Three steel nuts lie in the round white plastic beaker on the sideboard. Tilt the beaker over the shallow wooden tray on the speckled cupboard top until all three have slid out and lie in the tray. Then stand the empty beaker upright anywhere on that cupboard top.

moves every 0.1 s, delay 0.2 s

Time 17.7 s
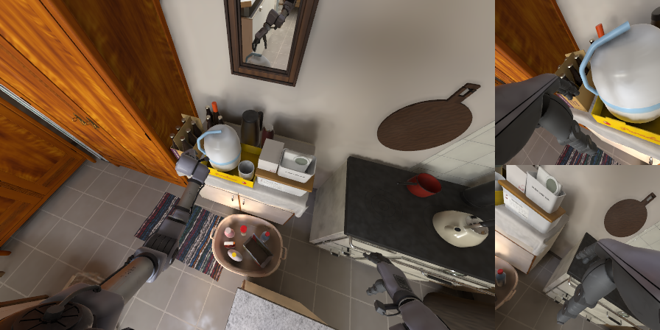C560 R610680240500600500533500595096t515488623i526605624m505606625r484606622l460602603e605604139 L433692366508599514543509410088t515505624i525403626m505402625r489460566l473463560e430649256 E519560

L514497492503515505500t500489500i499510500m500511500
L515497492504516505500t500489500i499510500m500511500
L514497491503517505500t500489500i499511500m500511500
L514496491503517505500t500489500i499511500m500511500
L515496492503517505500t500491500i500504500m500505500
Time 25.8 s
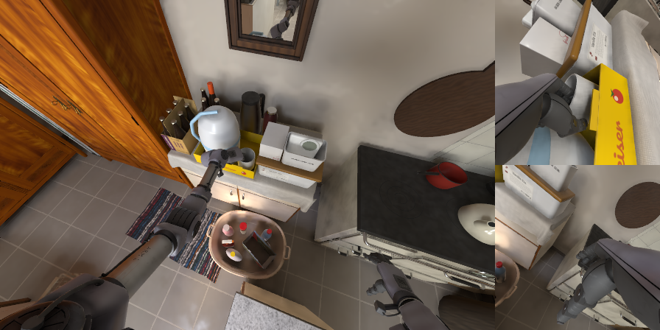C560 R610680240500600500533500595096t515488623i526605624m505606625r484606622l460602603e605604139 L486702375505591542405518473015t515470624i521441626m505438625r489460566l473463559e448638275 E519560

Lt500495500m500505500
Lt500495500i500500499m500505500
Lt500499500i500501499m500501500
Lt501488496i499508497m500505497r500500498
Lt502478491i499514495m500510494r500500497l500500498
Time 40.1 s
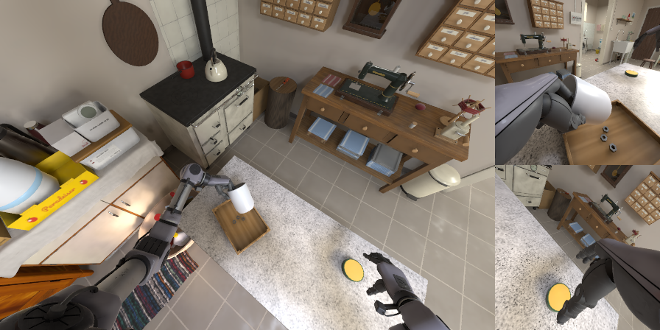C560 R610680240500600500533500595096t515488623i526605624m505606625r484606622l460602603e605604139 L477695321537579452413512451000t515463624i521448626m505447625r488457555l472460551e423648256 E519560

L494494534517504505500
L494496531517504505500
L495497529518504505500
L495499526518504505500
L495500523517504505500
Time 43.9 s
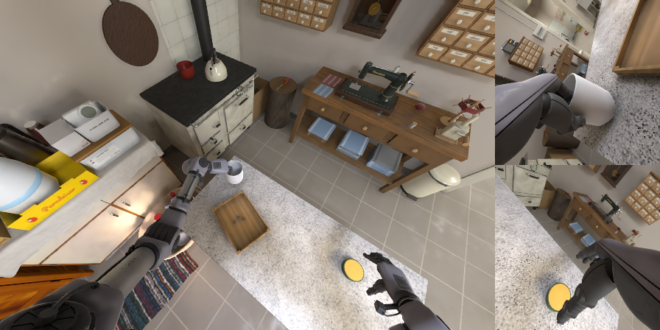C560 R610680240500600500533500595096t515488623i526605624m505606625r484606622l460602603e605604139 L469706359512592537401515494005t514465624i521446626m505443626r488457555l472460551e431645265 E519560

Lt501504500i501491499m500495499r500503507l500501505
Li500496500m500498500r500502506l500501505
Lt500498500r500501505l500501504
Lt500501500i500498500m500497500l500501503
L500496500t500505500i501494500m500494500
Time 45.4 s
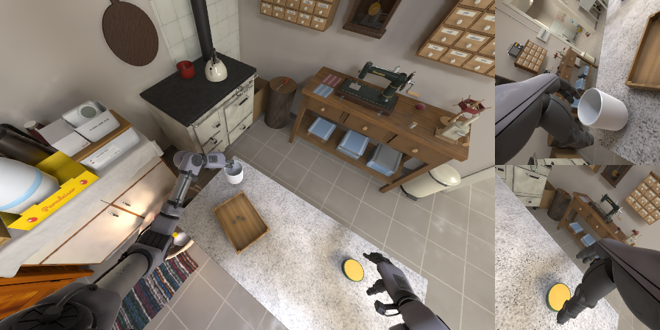C560 R610680240500600500533500595096t515488623i526605624m505606625r484606622l460602603e605604139 L467684355511592538401515493076t515498624i525408625m505408625r489460566l473462560e425647260 E519560

L499489495t500508499i501494500m500491500
L500496498i500495499
Lm500498500
hold
hold
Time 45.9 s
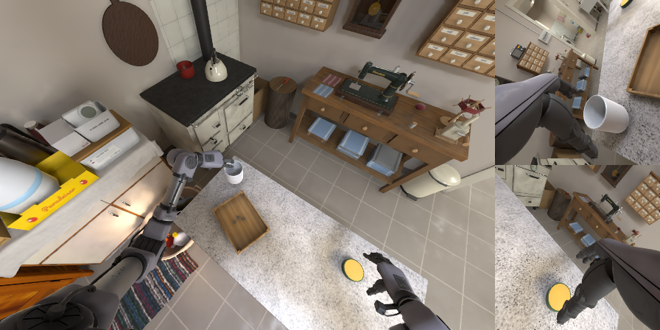C560 R610680240500600500533500595096t515488623i526605624m505606625r484606622l460602603e605604139 L466676351512592538401515494096t515512623i526396625m505394625r489460566l473462560e420648257 E519560

hold
hold
hold
hold
hold
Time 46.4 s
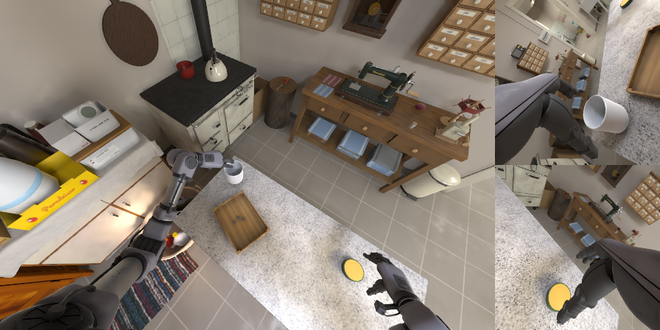C560 R610680240500600500533500595096t515488623i526605624m505606625r484606622l460602603e605604139 L466677351512592537401515494096t515512623i526398625m505394625r489460566l473462560e420648257 E519560

hold
hold
hold
hold
hold
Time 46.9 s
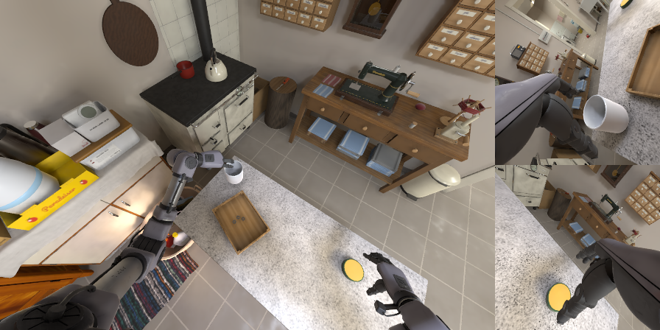C560 R610680240500600500533500595096t515488623i526605624m505606625r484606622l460602603e605604139 L466677351512592537401515494096t515512623i526398625m505394625r489460566l473462560e420648257 E519560

done
